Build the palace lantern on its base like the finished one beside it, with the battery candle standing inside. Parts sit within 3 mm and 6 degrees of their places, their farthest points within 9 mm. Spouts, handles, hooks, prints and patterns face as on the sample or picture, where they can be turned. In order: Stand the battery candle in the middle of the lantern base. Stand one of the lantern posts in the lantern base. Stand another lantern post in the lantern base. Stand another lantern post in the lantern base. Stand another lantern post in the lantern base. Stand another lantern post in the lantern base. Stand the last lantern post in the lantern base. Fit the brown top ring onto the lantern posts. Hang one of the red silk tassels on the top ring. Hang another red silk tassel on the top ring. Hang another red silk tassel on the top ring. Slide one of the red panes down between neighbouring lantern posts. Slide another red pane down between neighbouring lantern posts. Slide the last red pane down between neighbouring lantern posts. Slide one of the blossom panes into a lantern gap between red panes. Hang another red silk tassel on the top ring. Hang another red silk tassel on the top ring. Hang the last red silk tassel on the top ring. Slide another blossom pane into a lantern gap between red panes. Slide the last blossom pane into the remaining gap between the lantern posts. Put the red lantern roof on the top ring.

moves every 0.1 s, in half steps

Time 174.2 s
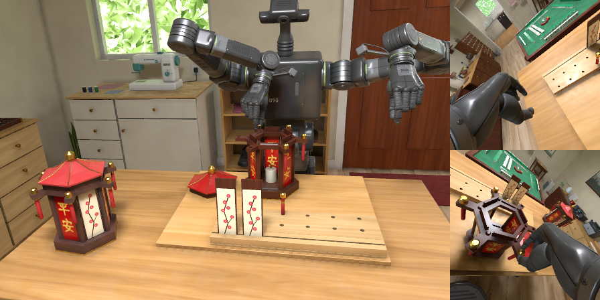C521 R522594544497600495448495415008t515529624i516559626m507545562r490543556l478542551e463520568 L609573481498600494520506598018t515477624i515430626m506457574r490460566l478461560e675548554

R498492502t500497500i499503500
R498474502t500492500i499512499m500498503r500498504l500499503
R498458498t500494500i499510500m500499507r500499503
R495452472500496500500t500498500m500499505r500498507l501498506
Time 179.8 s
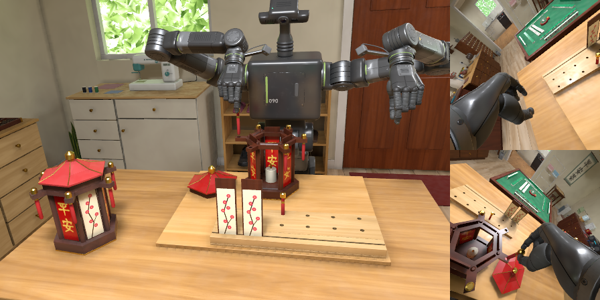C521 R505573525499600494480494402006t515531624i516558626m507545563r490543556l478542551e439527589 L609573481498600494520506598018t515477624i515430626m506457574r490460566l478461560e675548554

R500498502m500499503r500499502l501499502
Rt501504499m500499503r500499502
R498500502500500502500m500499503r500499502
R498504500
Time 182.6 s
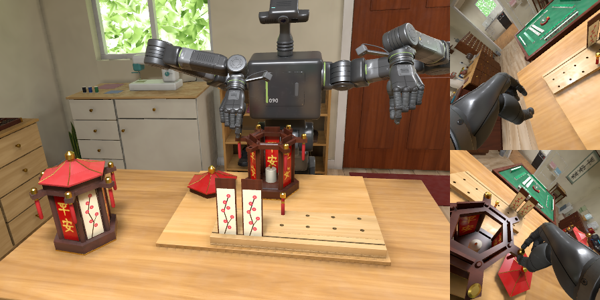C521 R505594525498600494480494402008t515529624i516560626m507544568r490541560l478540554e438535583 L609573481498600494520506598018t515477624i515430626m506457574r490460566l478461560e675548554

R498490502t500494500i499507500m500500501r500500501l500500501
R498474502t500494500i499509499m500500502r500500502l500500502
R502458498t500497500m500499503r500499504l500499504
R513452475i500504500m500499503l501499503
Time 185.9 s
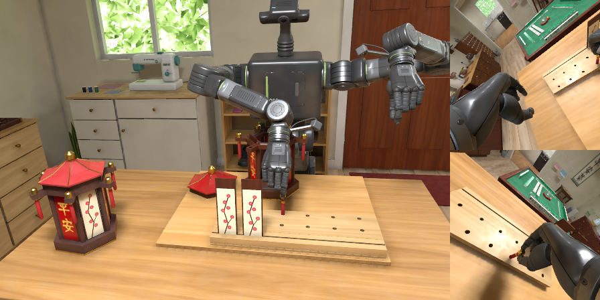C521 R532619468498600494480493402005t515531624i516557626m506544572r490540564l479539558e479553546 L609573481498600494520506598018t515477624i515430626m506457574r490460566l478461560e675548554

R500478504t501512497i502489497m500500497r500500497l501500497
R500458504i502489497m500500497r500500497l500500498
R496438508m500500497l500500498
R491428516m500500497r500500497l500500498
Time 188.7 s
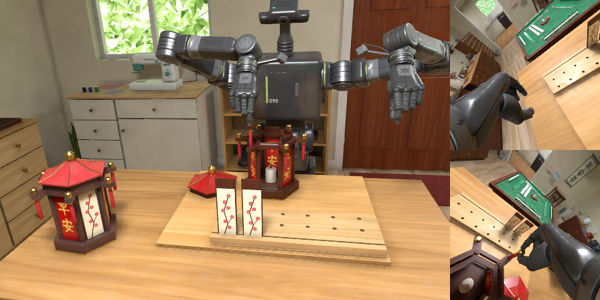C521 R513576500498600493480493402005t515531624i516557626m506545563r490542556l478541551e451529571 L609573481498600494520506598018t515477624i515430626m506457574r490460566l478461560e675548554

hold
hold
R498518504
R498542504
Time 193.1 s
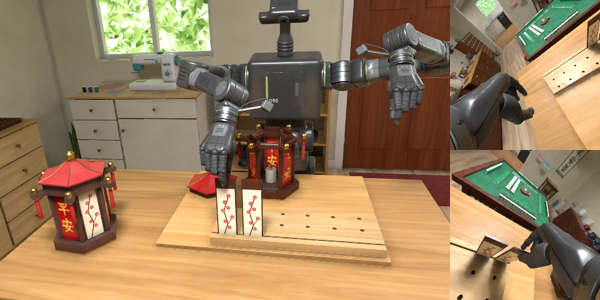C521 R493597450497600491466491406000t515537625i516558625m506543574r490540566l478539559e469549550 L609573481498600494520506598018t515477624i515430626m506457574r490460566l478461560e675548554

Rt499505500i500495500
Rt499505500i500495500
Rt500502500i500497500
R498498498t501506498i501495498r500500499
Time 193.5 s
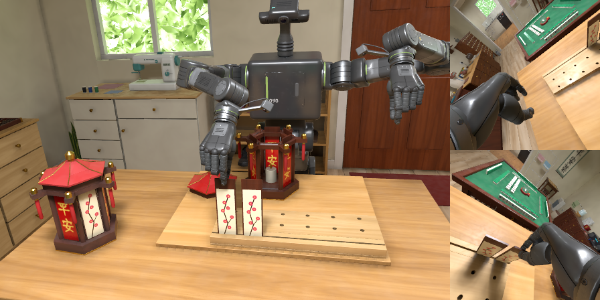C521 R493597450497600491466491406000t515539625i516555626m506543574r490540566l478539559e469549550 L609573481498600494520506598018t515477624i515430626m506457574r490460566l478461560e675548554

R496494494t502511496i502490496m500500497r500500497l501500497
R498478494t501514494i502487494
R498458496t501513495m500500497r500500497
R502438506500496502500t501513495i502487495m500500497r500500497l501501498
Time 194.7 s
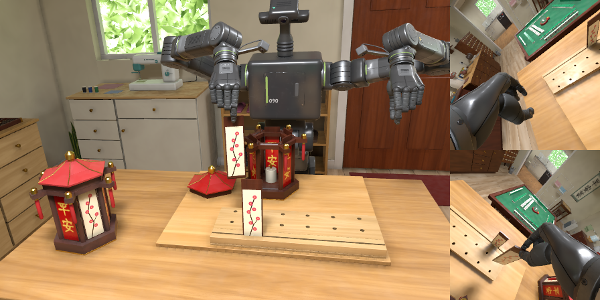C521 R501562474499600490498490400000t515541624i516555625m507544564r490541557l479541552e456532565 L609573481498600494520506598018t515477624i515430626m506457574r490460566l478461560e675548554

R524428581502470500500t502513496m500501499r500501499l500501499
R524428583500470500500
R526432585500470498500
R527448594502468498500r500502499
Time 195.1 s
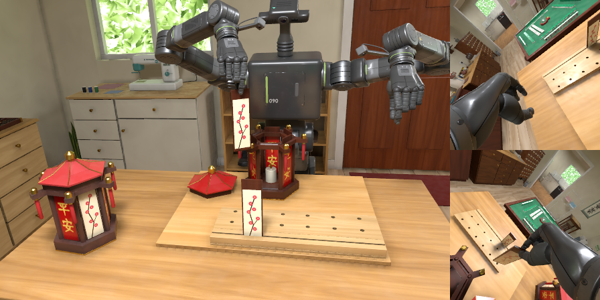C521 R507549491502599490519490402000t515541624i516555625m507545563r490542556l478542551e450528573 L609573481498600494520506598018t515477624i515430626m506457574r490460566l478461560e675548554

R529468600502464500500e468494538
R531486604502462500500e466502538
R532494606500462500500e466508536
R530500606502462500500e468514532
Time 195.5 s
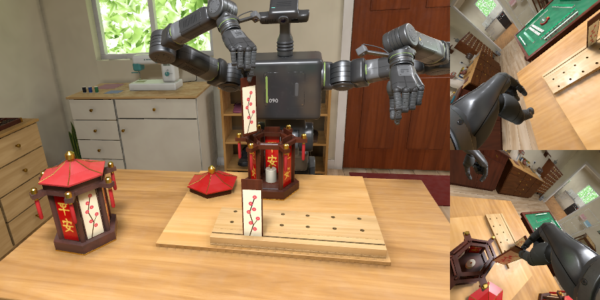C521 R514546512503600491544490411000t515541624i516555625m507545563r490543556l478542551e443528581 L609573481498600494520506598018t515477624i515430626m506457574r490460566l478461560e675548554

R531500604502462498500e472512531
R527506592502466498500
R524512575502472498500
R514520547502484500500
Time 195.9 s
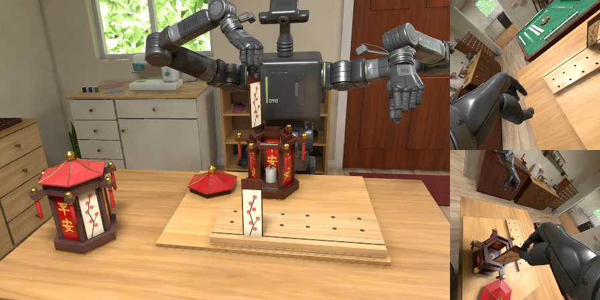C521 R519548529505600492562491423000t515541624i516555625m507545563r490543556l478542551e438531587 L609573481498600494520506598018t515477624i515430626m506457574r490460566l478461560e675548554

R505526520
R500518504
hold
R498498502500498498500
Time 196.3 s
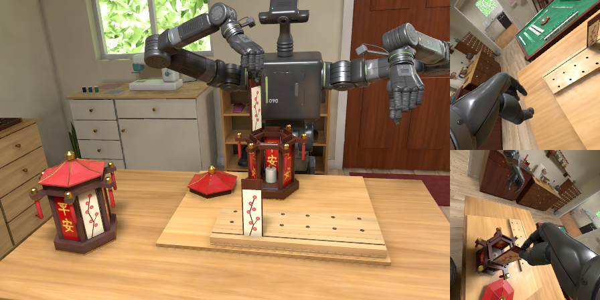C521 R519551530505600493563491423000t515541624i516555625m507545563r490543556l478542551e436533587 L609573481498600494520506598018t515477624i515430626m506457574r490460566l478461560e675548554

hold
hold
R498500502500500502500
R498504502
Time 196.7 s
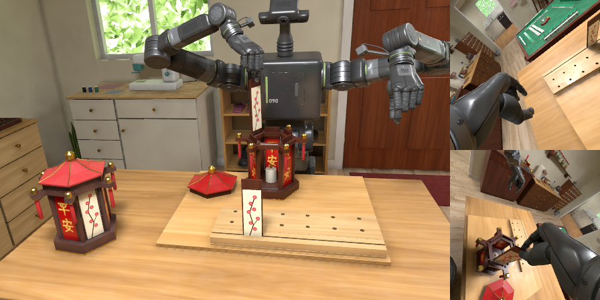C521 R519551530505600493564491424000t515541624i516555625m507545563r490543556l478542551e436533587 L609573481498600494520506598018t515477624i515430626m506457574r490460566l478461560e675548554

R498506504502498502500
R496506504502496502500
R496506504
R498506502
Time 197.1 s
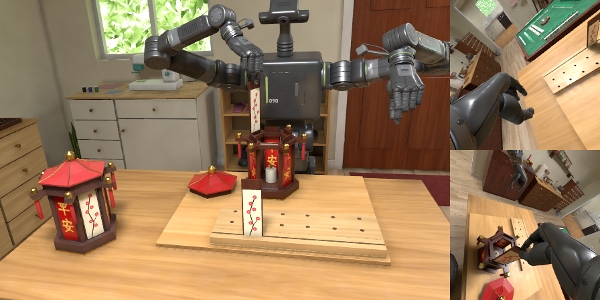C521 R519553530504600494565493425000t515541624i516555625m507545563r490543556l478542551e436534587 L609573481498600494520506598018t515477624i515430626m506457574r490460566l478461560e675548554

R500510502
R500510502
R500506504
hold
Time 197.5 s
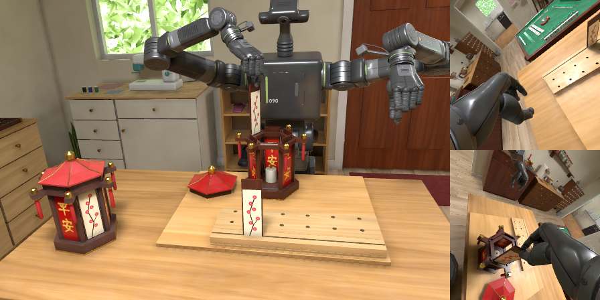C521 R519555531504600494565493425000t515541624i516555625m507545563r490543556l478542551e436535587 L609573481498600494520506598018t515477624i515430626m506457574r490460566l478461560e675548554

R498498502
R498498502
R498502502
R498518502
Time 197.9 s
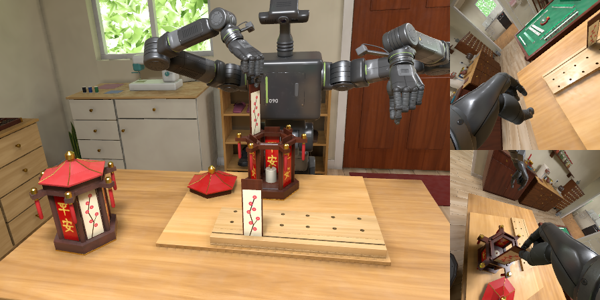C521 R519556530504600494565493425000t515541624i516555625m507545563r490543556l478542551e436535587 L609573481498600494520506598018t515477624i515430626m506457574r490460566l478461560e675548554

R498536502
R498560502e488520505
R498578502e488524505
R500588502
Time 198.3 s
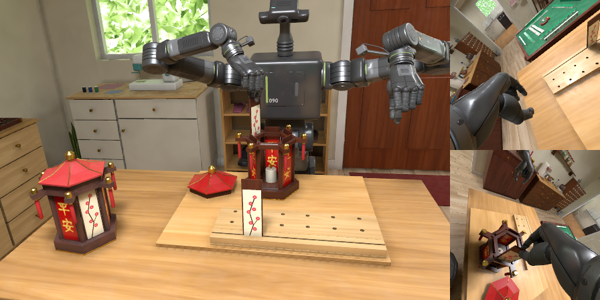C521 R519569530504600494565493425000t515541624i516555625m507545563r490543556l478542551e433539588 L609573481498600494520506598018t515477624i515430626m506457574r490460566l478461560e675548554

R500590502
R498588502
R498580502
R498562502
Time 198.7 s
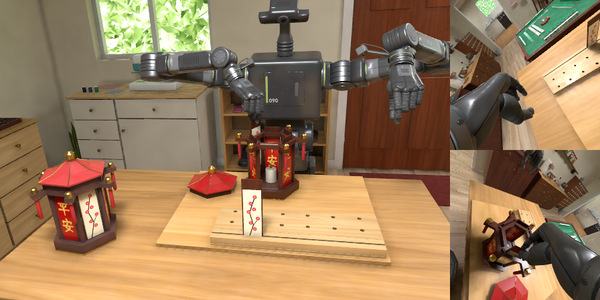C521 R519587530504600494565493425000t515541624i516555625m507545563r490543556l478542551e431547587 L609573481498600494520506598018t515477624i515430626m506457574r490460566l478461560e675548554

R500542502
R500520504
hold
R500498502
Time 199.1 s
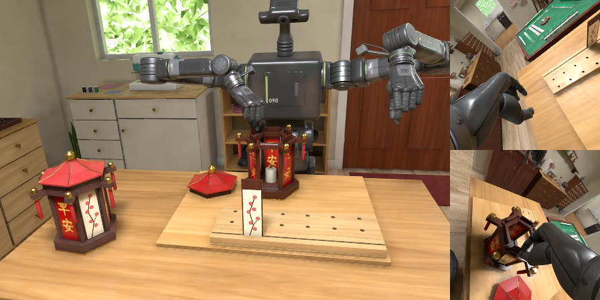C521 R519591530504600494565493425000t515541624i516555625m507545563r490543556l478542551e430550587 L609573481498600494520506598018t515477624i515430626m506457574r490460566l478461560e675548554

hold
hold
R498502502
R498508502
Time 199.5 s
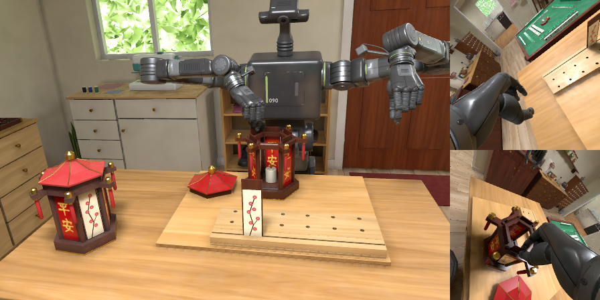C521 R519591530504600494565493425000t515541624i516555625m507545563r490543556l478542551e430550587 L609573481498600494520506598018t515477624i515430626m506457574r490460566l478461560e675548554

R500512502
R500510502e502496500
Re502496500
hold
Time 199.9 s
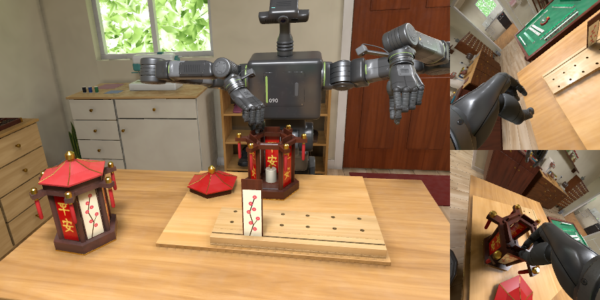C521 R519593530504600494565493425000t515541624i516555625m507545563r490543556l478542551e430550587 L609573481498600494520506598018t515477624i515430626m506457574r490460566l478461560e675548554

hold
hold
R500500502t502510497i502490497
Rt501503499i501497499
Rt500499500i500501500
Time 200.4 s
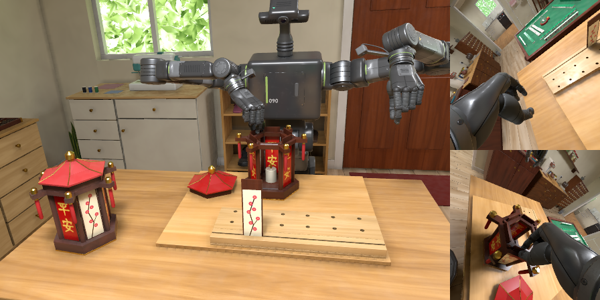C521 R519593530504600494565493425000t515540625i517555626m507545563r490543556l478542551e430550587 L609573481498600494520506598018t515477624i515430626m506457574r490460566l478461560e675548554

Rt500499500
R498498502t500498500i499502500
R498492502t500498500i499502500
R498474502t500493500i499506500m500500502r500499501l500499501
R500458498500502500500t500490500i499508500m500500504r500499502
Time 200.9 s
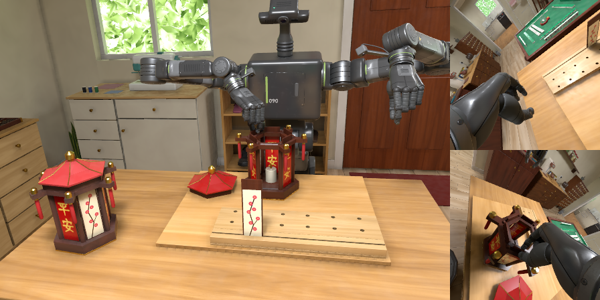C521 R519591530504600494565493425000t515537625i516559626m507545563r490543556l478541551e430549587 L609573481498600494520506598018t515477624i515430626m506457574r490460566l478461560e675548554

R497454472500512500500i499506500m500500505r500498506l501498505
R493462442498522500500m500499507r500499504l501499504
R490482415498530500500m500500504r500499507e530480462
R489498401500536500500r500499505l500500502e534484454
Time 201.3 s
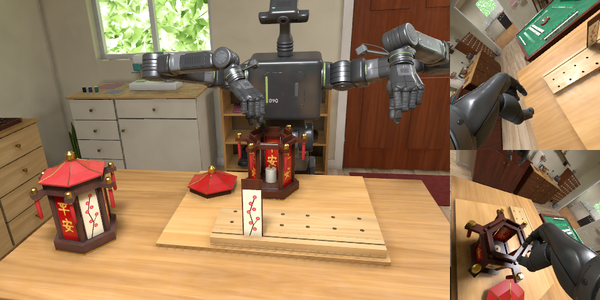C521 R518584520503600493555492417011t515529625i515565626m507544571r490541562l479540555e434545582 L609573481498600494520506598018t515477624i515430626m506457574r490460566l478461560e675548554

R489504397500538498500m499500502r500499503e539490450
R489506397498538500500r500500502l500500502e543492450 Le500492502
R489506397496538500500l500500502e549492447
R490506395496540500500m500500502
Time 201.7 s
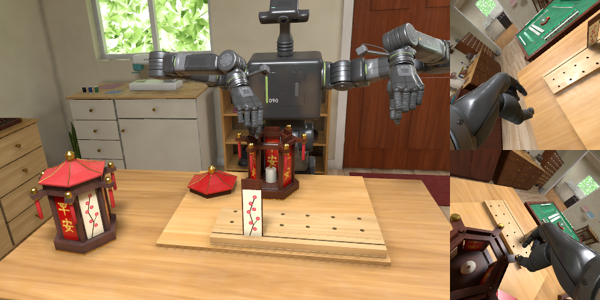C521 R516585498502600492531492405011t515528625i515565626m506544572r490540566l478540558e443543572 L609573481498600494520506598018t515477624i515430626m506457574r490460566l478461560e675547554

R487510397498540500500l500500501
R488506395498538500500l501500501
R488506395498538500500
R488506395498540500500
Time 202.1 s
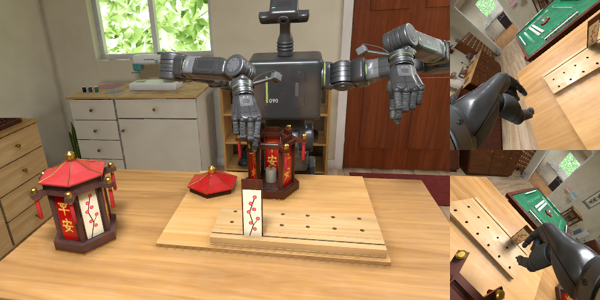C521 R513587476500600492504492400011t515528625i515565626m506544574r490540566l479540559e455544560 L609573481498600494520506598018t515477624i515430626m506457574r490460566l478461560e675547554

R489508397498540500500
R489506397498538500500
R489506401498536500500
R489506411496532500500
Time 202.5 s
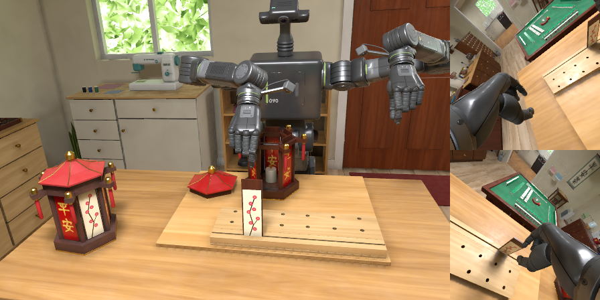C521 R511589455498600492478492403011t515528625i515565626m506544574r490540566l479540559e473546550 L609573481498600494520506598018t515477624i515430626m506457574r490460566l478461560e675547554

R491514437496524502500
R494520464498514502500
R495514486498506500500
hold
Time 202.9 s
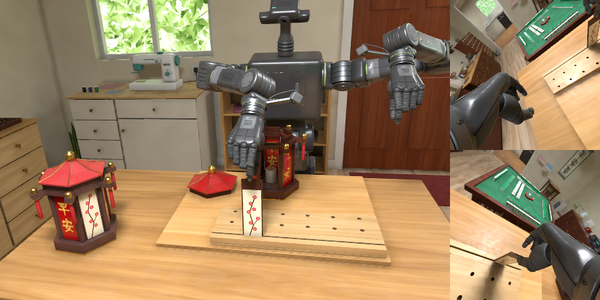C521 R510592446497600492466491406011t515528625i515565626m506544574r490540566l479540559e485550545 L609573481498600494520506598018t515477624i515430626m506457574r490460566l478461560e675547554

hold
hold
R497508510t500504500i500496500
R497518514500500502500t500506500i501493500
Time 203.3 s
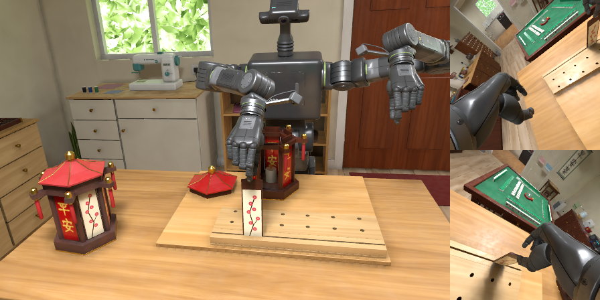C521 R510593446497600491466491406010t515529625i515564626m506544574r490540566l479540559e484550545 L609573481498600494521506598018t515477624i515430626m506457574r490460566l478461560e675547554

R495524512t500506500i501493500
R496520506t500506500i501493500
Rt500505500i501493500
R498502504t500506499i501493499
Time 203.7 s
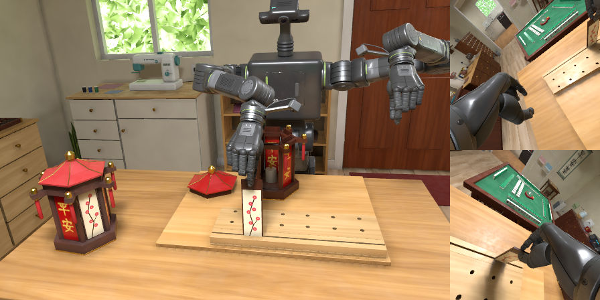C521 R509597447496600491466491406000t515537625i516555626m506544574r490540566l479540559e482552545 L609573481498600494520506598018t515477624i515430626m506457574r490460566l478461560e675547554

Rt500506500
Rt500504499i500495499
R498498498t501508497i501491497m500500498r500500498l500500499
R496494494t502512495i503485495m500500497r500500497l500500497
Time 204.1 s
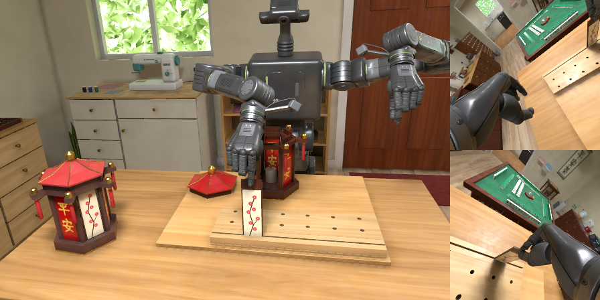C521 R509597447496600491466491406000t515538625i516552626m506544574r490540566l479540559e483552545 L609573481498600494520506598018t515477624i515430626m506457574r490460566l478461560e675547554

R498478494t502515494i502487495m500500497
R498458498m500500497r500500497l501500498
R500438506t501515495m500500497r500500497l501500498
R503426516t502515495i502490496m500500497l500500498
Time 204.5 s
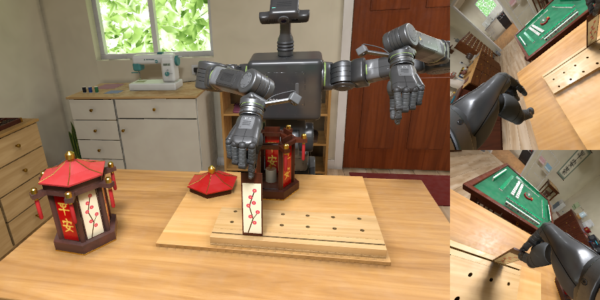C521 R509591446496600491466491406000t515537625i517550625m506544569r490540562l479540556e485549545 L609573481498600494520506598018t515477624i515430626m506457574r490460566l478461560e675547554

R510418541m500500497r500500497l500500498
R517420563
R518420577i501491497m500500497r500500497l500501498
R520420579
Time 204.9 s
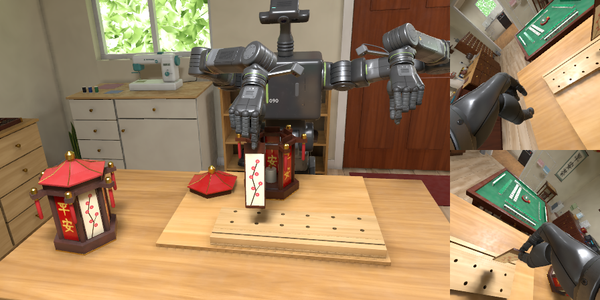C521 R512574456496600491466490406000t515536625i517550625m506544566r491540559l479540553e479539550 L609573481498600494520506598018t515477624i515430626m506457574r490460566l478461560e675547554

R522422579m500500497r499501498l500501498
R522422579
R522422579
R522422579t503516495i502490496m500501499r500501499l500501499
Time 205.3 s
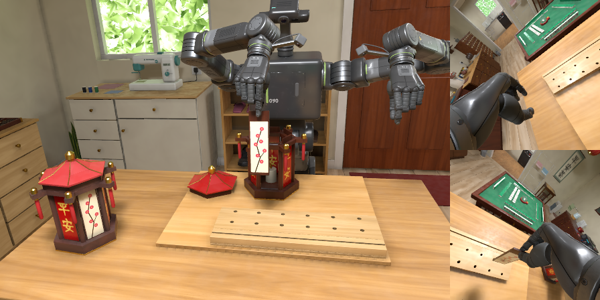C521 R517559472496599491466490406000t515537625i517551625m506544563r490541557l478541551e473528557 L609573481498600494520506598018t515477624i515430626m506457574r490460566l478461560e675547554

R524428583
R523438587
R525460595t502513495i502487495r500502499e486460535
R527478602
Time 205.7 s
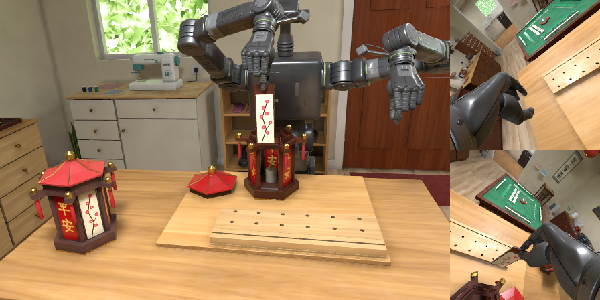C521 R523547489496599491466490406000t515539624i517553626m506545563r490542556l478542551e471520564 L609573481498600494520506598018t515477624i515430626m506457574r490460566l478461560e675547554

R525498595
R522512579
R512522547
R503526518
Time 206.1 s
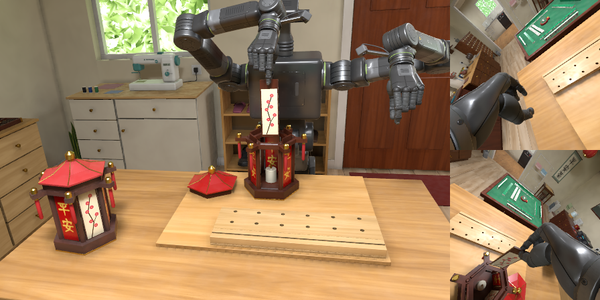C521 R527548505496599490466490406000t515539624i517553626m506545563r490543556l478542551e467517568 L609573481498600494520506598018t515477624i515430626m506457574r490460566l478461560e675547554

R498518504
R498508502
hold
hold
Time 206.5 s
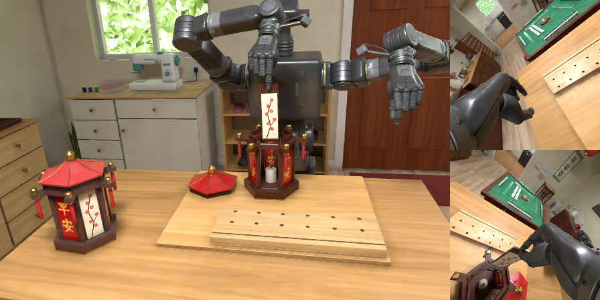C521 R527551505496600491466490406000t515539624i517553626m506545563r490543556l478542551e467518568 L609573481498600494520506598018t515477624i515430626m506457574r490460566l478461560e675547554

R500498506498502500500
R498500508494504502500
R497500510492504504500
R498500508492504504500
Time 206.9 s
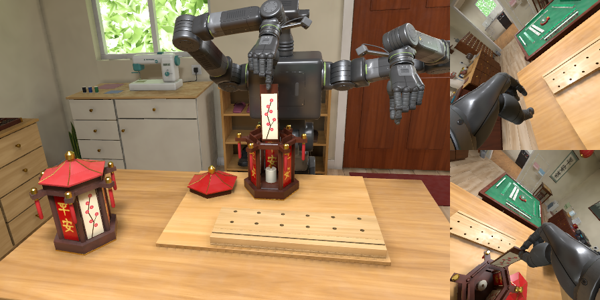C521 R527552506495599488465487407000t515539624i517553626m506545563r490543556l478542551e467517568 L609573481498600494520506598018t515477624i515430626m506457574r490460566l478461560e675547554

R498498506
R498498504498502500500
hold
hold
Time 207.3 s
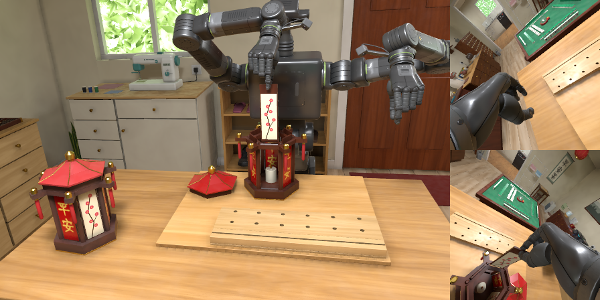C521 R527552506494599486463485408000t515539624i517553626m506545563r490543556l478542551e467517569 L609573481498600494520506598018t515477624i515430626m506457574r490460566l478461560e675547554

R498500502
R498502502498500502500
R498506502t504513496i502486495
R498508502
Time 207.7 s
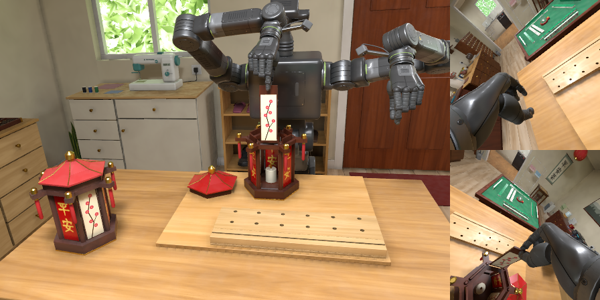C521 R527552506493599485463484408000t515539624i517553626m506545563r490543556l478542551e467517568 L609573481498600494520506598018t515477624i515430626m506457574r490460566l478461560e675547554

R498510502
R498510504
R498508504
hold
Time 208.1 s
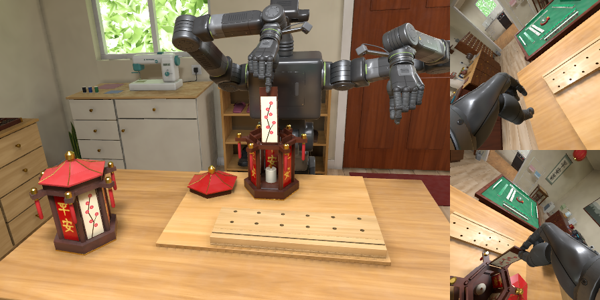C521 R527554506493599485463483409000t516540624i518553626m506545563r490543556l478542551e466517568 L609573481498600494520506598018t515477624i515430626m506457574r490460566l478461560e675547554

hold
R500500502
R500494502
R500490502
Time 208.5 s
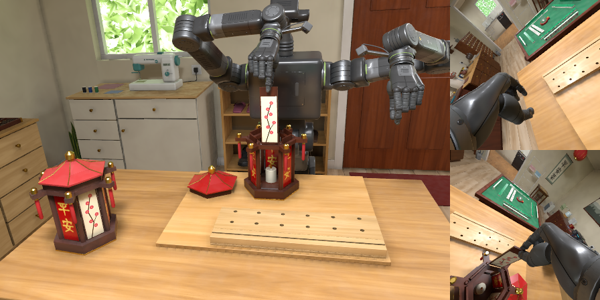C521 R527553506493599485463484408000t516539624i518553626m506545563r490543556l478542551e467517568 L609573481498600494520506598018t515477624i515430626m506457574r490460566l478461560e675547554

R498488502
R498490504
hold
hold
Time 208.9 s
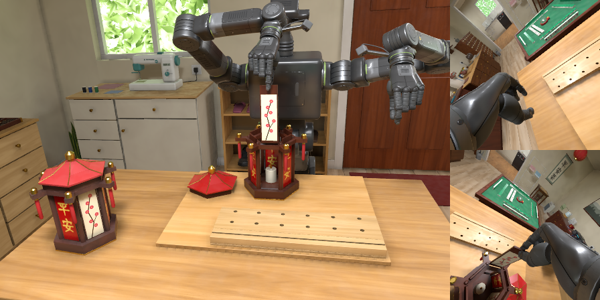C521 R527552506493599485463484408000t516539624i518553626m506545563r490543556l478542551e467517568 L609573481498600494520506598018t515477624i515430626m506457574r490460566l478461560e675547554

hold
R498498502502498500500
R498498502502496500500
R498498502502496500500
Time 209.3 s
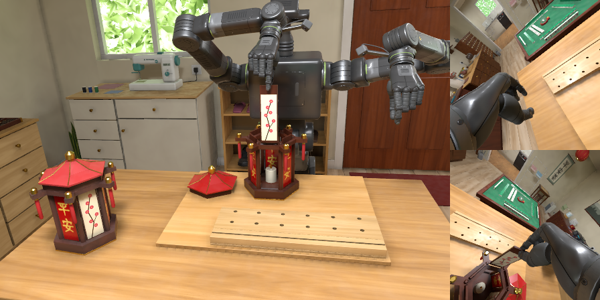C521 R527552506493599486465485408000t516539624i518553626m506545563r490543556l478542551e467517568 L609573481498600494520506598018t515477624i515430626m506457574r490460566l478461560e675547554

R498500504502496500500
R498504504
R498506504
R498510502
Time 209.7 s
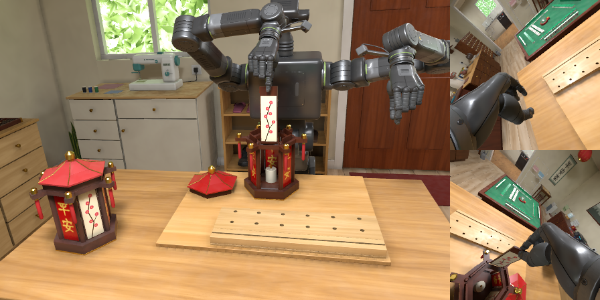C521 R527553506493599487466486407000t516539624i518553626m506545563r490543556l478542551e466518568 L609573481498600494520506598018t515477624i515430626m506457574r490460566l478461560e675547554

R498510502
hold
hold
R498498504
hold
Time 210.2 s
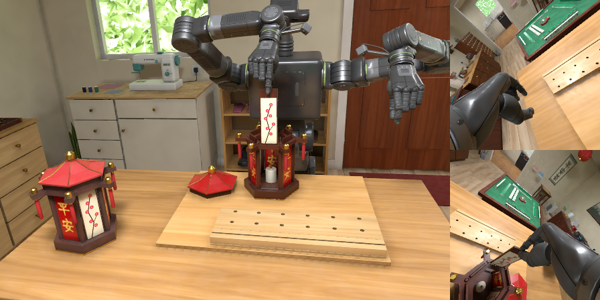C521 R527555506493599487466486407000t516539624i518553626m506545563r490543556l478542551e466518568 L609573481498600494520506598018t515477624i515430626m506457574r490460566l478461560e675547554

hold
hold
R498516502
R498538502
R498564502
